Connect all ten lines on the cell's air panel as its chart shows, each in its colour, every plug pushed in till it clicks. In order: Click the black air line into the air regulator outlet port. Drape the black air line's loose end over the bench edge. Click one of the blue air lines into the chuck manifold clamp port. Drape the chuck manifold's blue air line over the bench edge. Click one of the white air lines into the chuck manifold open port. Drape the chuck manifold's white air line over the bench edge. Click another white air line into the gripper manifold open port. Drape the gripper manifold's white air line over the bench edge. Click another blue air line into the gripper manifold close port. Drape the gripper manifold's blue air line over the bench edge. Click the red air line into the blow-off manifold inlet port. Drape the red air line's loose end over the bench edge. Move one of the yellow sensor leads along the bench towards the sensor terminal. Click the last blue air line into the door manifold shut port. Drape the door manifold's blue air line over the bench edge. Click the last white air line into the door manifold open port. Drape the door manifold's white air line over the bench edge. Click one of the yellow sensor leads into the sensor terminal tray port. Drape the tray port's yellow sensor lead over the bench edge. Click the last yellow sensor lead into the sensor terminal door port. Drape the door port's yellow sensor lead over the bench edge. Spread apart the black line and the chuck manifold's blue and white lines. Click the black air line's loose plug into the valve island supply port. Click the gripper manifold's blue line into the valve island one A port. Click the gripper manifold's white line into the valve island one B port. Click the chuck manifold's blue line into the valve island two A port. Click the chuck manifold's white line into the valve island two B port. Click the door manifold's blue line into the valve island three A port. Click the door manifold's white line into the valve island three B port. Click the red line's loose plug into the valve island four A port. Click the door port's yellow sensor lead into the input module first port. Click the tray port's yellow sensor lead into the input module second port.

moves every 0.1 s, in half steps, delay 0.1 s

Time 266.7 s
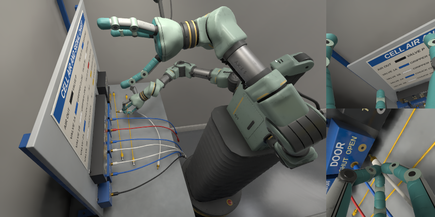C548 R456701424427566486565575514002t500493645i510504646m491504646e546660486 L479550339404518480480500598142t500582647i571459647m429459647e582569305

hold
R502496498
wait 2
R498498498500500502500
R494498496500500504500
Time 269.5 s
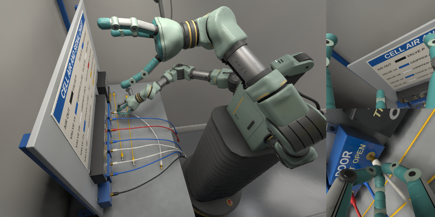C548 R449701422422561485560579512002t500493645i509504646m491504646e544662482 L480550339404517480480500598142t500582647i571459647m429459647e582569305

hold
R500496498
R496496496
R492496496
R490498496t500503499i491496496m509496496
R490498498i490495495m510495495
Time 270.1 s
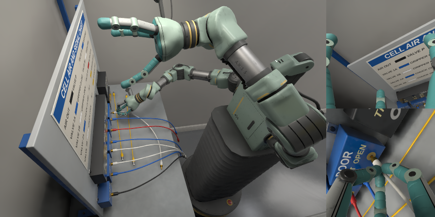C548 R448701422422561485560579512002t500494644i509505646m491505646e543662481 L480550339404517480480500598142t500582647i571459647m429459647e582570305

R490498498t500504498i489494494m511494494
Ri488494493m512494493
Rt500505497i487493492m513493492
R496496498t500506497i486492492m514492492
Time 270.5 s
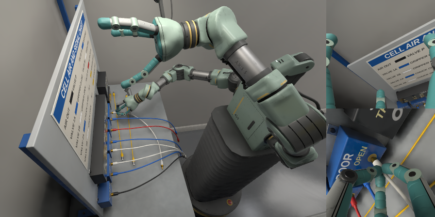C548 R447701422422561485560579512001t500495644i509505646m491505646e543662481 L480550339404517480480500598142t500582647i571459647m429459647e582570305

Ri485492491m515492491
Rt500506497m515492491
Rt500502499i490495495m510495495
R498498498t500500499i492496496m508496496
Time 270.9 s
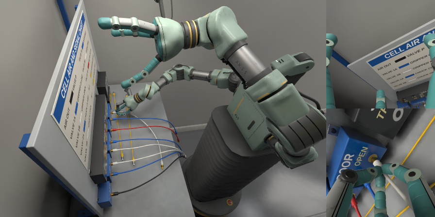C548 R447701422422561485560579512000t500496644i509505646m491504646e543662481 L480550339404517480480500598142t500582647i571459647m429459647e582570305

R500498498t500495501i497499498m503499498
R502498498t500490503i503502500m497502500
Rt500489502i505504500m494504500
R504498500500500504500t500492502i505504501m494504501
